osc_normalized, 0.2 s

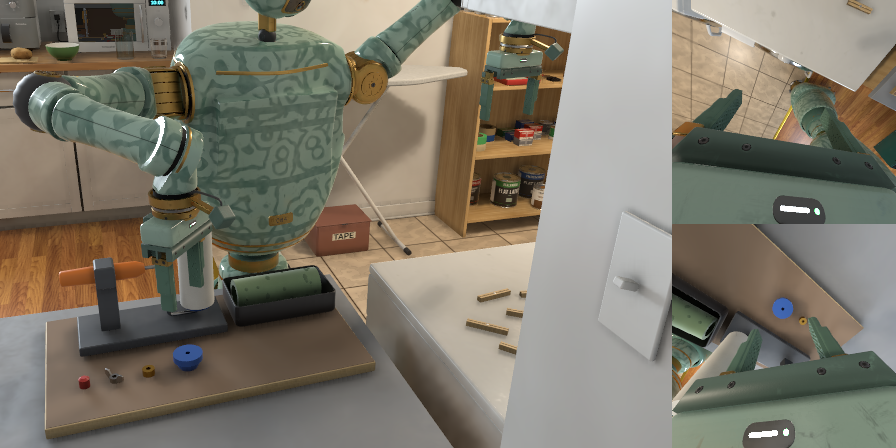R 562 -356 151, 3 1 -100, 66 -75 1, 66. L 411 389 305, 0 0 -100, 0 -100 0, 110. Base. Camera 1393 -608 635, -78 48 -40, 51 86 4

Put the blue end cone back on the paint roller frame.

[-0.002, -0.001, -0.264, -0.017, 0.025, 0.172, -0.20, 0.000, 0.000, 0.000, 0.000, 0.000, 0.000, -1.00, 0.000, 0.000, 0.000]
